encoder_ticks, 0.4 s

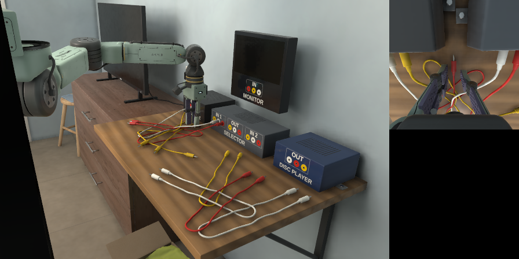R joints -57 95 92 86 -95 -88 -24, 784 137 32, 0 0 -100, -8 -100 0, 28. Torso joints 618. Base. Camera 148 -783 458, 53 76 -38, 83 -56 2
1400,3130,3098,3026,963,1048,1773,28,618,0,0,2048

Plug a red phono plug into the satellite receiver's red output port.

1401,3123,3103,3026,971,1052,1771,28,618,0,0,2048
